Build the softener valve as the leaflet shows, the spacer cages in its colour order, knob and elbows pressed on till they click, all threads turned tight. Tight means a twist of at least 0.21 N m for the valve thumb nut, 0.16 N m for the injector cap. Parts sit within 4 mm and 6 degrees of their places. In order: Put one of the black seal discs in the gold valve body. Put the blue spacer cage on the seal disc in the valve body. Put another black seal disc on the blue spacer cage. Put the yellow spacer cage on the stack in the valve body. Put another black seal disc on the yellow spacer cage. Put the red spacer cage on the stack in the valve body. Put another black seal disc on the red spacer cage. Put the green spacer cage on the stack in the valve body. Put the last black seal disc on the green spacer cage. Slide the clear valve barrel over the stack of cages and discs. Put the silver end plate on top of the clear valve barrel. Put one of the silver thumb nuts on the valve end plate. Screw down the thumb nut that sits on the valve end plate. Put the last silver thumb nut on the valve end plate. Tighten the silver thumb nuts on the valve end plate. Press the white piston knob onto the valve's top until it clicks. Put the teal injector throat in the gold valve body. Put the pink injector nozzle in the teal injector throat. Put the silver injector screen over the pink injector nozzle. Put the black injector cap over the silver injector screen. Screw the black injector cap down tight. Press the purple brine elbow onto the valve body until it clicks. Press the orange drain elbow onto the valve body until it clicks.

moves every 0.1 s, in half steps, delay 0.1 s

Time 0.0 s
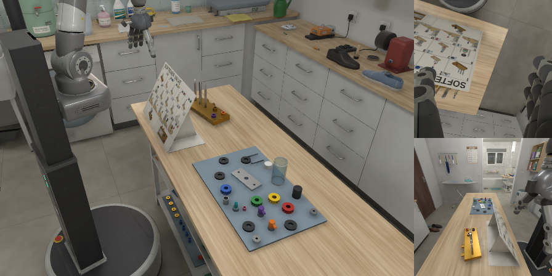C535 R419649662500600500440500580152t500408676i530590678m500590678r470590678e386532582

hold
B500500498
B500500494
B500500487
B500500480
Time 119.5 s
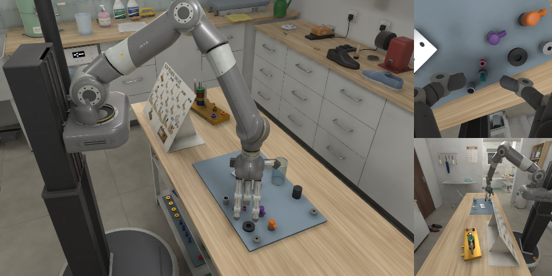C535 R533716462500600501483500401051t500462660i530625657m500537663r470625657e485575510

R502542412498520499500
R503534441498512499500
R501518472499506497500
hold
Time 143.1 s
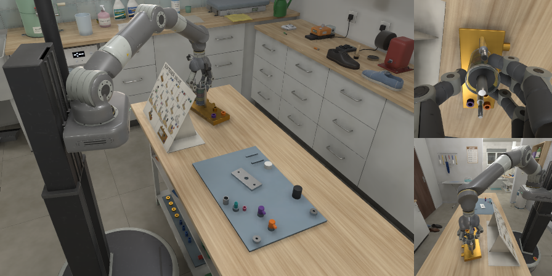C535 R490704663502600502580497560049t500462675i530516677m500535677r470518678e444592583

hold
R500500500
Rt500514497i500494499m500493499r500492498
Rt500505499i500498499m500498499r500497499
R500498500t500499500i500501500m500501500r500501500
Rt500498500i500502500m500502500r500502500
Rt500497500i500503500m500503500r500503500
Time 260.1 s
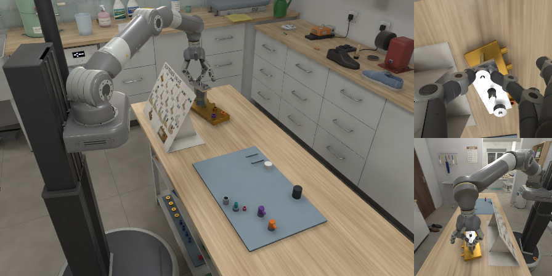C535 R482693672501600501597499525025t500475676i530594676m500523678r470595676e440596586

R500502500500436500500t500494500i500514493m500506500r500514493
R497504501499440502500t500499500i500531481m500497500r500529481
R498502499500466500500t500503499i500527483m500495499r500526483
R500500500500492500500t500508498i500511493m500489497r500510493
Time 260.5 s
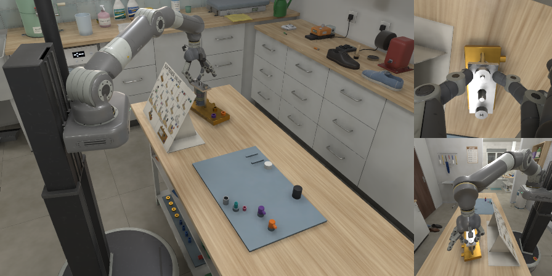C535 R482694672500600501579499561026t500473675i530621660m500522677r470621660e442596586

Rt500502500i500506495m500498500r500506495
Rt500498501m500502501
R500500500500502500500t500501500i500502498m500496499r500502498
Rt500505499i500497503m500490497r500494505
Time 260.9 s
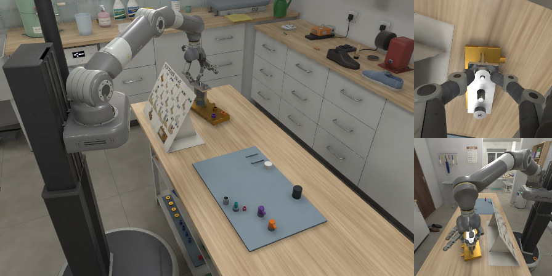C535 R482694672500600500580500560025t500473675i530624658m500522678r470623658e442597586

R499500497t500511497i500493506m500482494r500492506
Rt500519493i500492506m500473488r500492506
Rt500523491i500492506m500465483r500492506
Rt500522490i500492506m500465482r500492505
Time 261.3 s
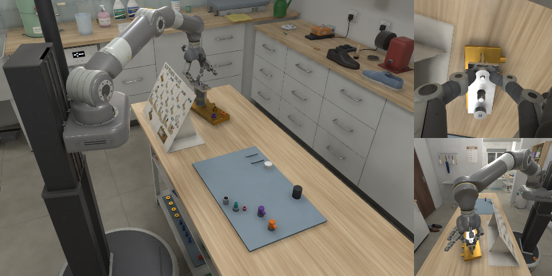C535 R482694672500600500580500560020t500477675i530615665m500520677r470614665e442596586

R501498498500504500500t500523491i500492505m500463482r500492505
R501498498500526500500i500492505r500492505
R502498496500548500500i500492505r500492505
R502498494500558500500t500523490i500492505r500492505
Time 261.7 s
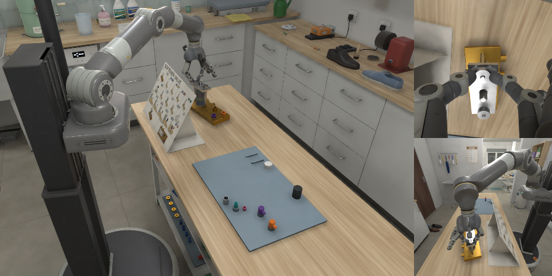C535 R482694672500600501589500545020t500477675i530606671m500520677r470605671e441596586

R502500494500558500500i500492504m500463481r500491504
R504500491498538499500
Rt500520491r500495502
Ri500496501
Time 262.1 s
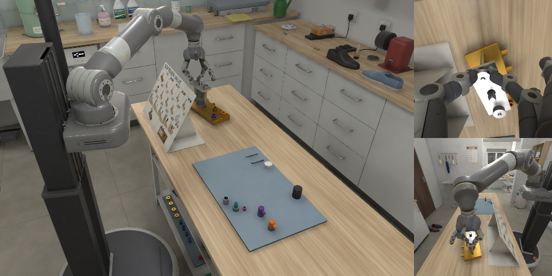C535 R482693673500600501598499520018t500479674i530596675m500521678r470595676e440597587

hold
Rt500515494i500498501m500471487
R504500491t500505498i500502500m500490496
R502498494t500499500i500503499m500501500r500501500
Rt500498500m500502500
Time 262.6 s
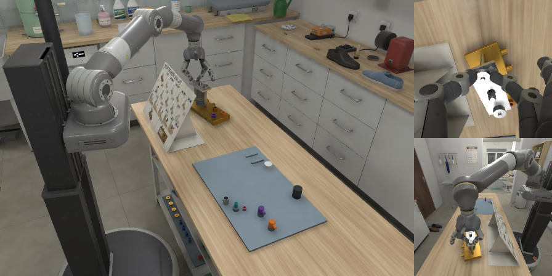C535 R482693673500600500598499519021t500477675i530597675m500522678r470595676e440597587

R502500496t500497500m500503500
R498500499t500497500m500503500
R498496499t500495500i500509495m500505500r500509495
R502478496t500490501i500516491m500508500r500517491
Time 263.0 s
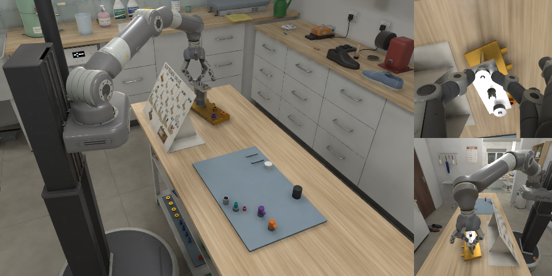C535 R482693672501600500598499519029t500473675i530599674m500526678r470597675e440597587

R505460489t500492501i500516490r500519488
R519460465i500516489r500517488
R535470437i500512491r500513490
R549488412i500509493r500509493
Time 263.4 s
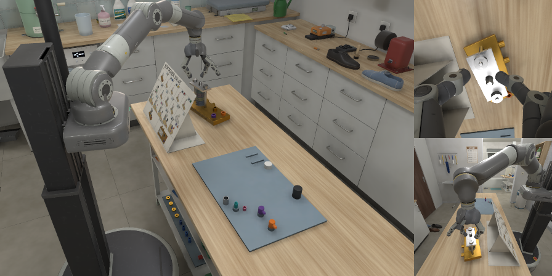C535 R486686665501600500598499519042t500466676i530619661m500532678r470619661e441586582

R559502399500498500500i500505496r500505496
R561512393r500502498
R559518394500498500500
R560522393
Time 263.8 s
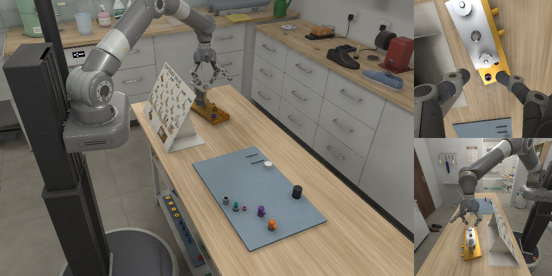C535 R499688642501600501598499521043t500466676i530624657m500532678r470624657e447573571

R560524393498498499500
R561524393
R561524395500498500500
R559524394500498500500
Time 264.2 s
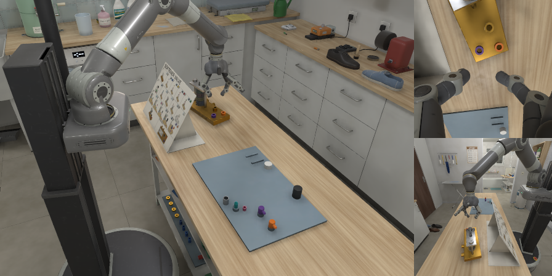C535 R513693619501600501597498522043t500466676i530624657m500532678r470624657e455568561

R559524394
R559524394498498499500
R559526394499498497500
R561526395501498498500
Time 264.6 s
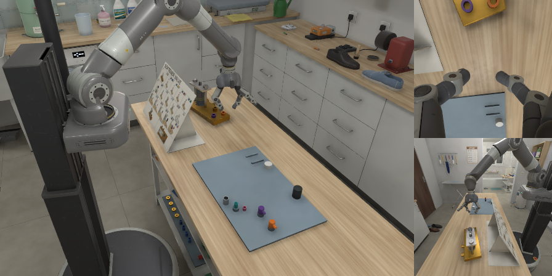C535 R528700593502600501597497524043t500466676i530624657m500532678r470624657e463567551

R559524394500498500500
R559524394500498500500
R559524394501498498500
R561524395499498497500
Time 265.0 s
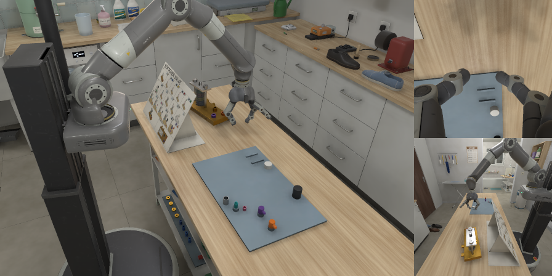C535 R540705572502600501597497526043t500466676i530624657m500532678r470624657e472569539

R561526395
R558528396500498500500
R559526394501498498500
R558528396
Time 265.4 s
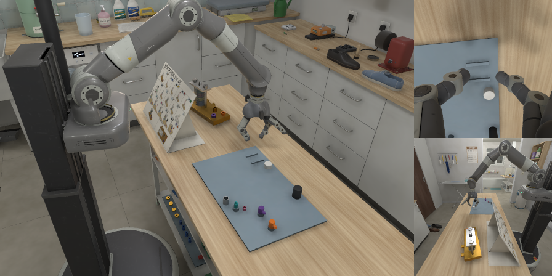C535 R553711549503600501596497527043t500466676i530624657m500532678r470624657e482574527

R555530404
R542530424
R530526449501498498500
R514514476
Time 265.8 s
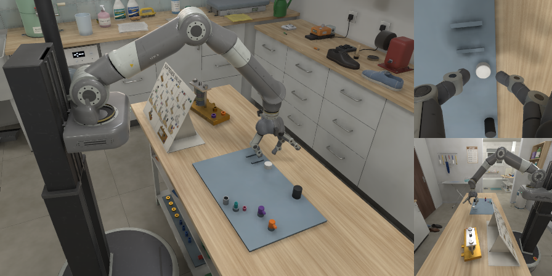C535 R563717532503600502596497528043t500466676i530624657m500532678r470624657e488582518

R503504493
hold
hold
R500520500
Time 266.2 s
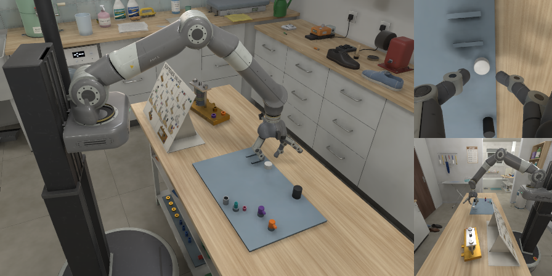C535 R563718531504600502596496528043t500466676i530624657m500532678r470624657e488582517

R500542500
R500548500
R502538501
R500520500
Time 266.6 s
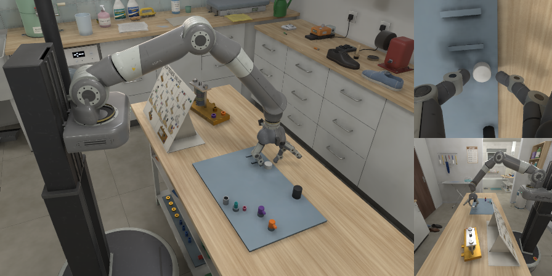C535 R564727531503600501596496528043t500466676i530624657m500532678r470624657e491589518

hold
R500498500498500499500
Rt500504500m500496500
R500500500500500500500m500495500
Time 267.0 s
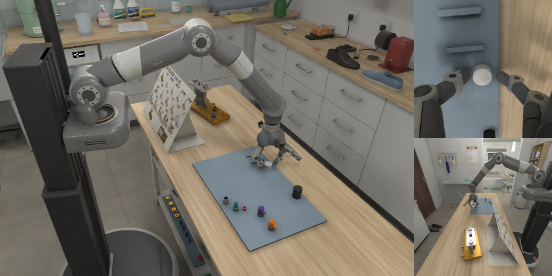C535 R563727531504600501596496528042t500466676i530624657m500532678r470624657e491589518

Rt500505500m500495500
Rt500504500m500495500
Rt500504500m500495500
Rt500504500m500495500
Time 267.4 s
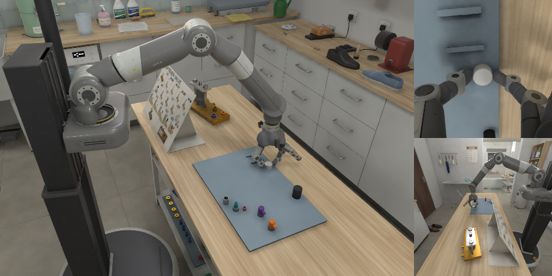C535 R563727531504600501596496528031t500471676i530624657m500526678r470624657e491589518

Rt500503499m500494498
Rt500512496i500497503m500480493r500495505
Rt500521492i500493506m500467485r500493506
Rt500524490i500491508m500465483r500493506
R500498500t500525490i500492506m500464483r500490508
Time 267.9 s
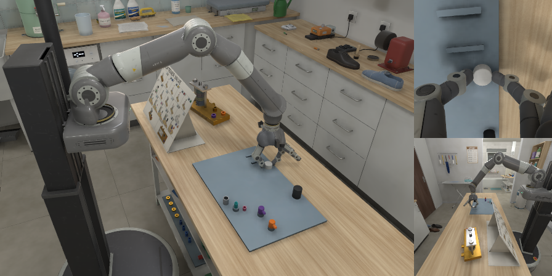C535 R563727531504600501596496528027t500473675i530619662m500523677r470617664e491589518

R500486500i500492506r500493505
R500472500t500524491i500494505
R500466500r500497502
R498472499
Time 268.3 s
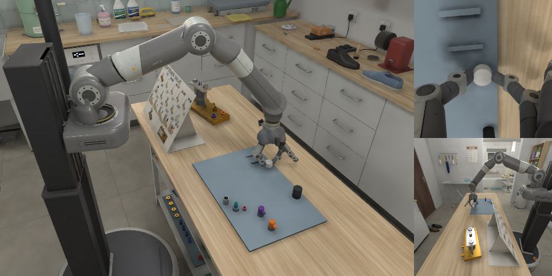C535 R564723531504600501596496528027t500473675i530609670m500523677r470607671e490586518

R500484500i500498501
R500494500i500496502
Ri500495503
Ri500495503
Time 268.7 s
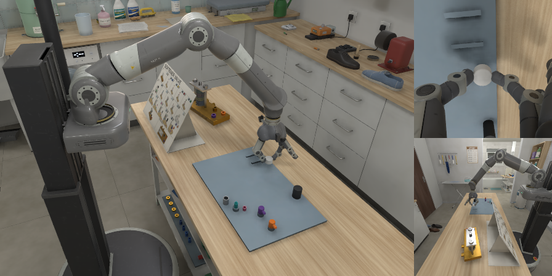C535 R563720531504600501596496528027t500473675i530606671m500523677r470606672e489584518

R498498504i500495503
R486490522
R474478548
R458466576
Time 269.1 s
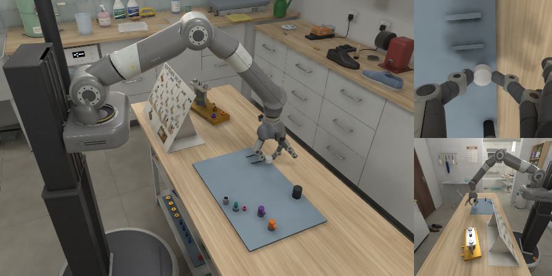C535 R562719535504600501596496528027t500473675i530601674m500523677r470606672e487581521

R448458595
R442456604
R441454606
R442454604
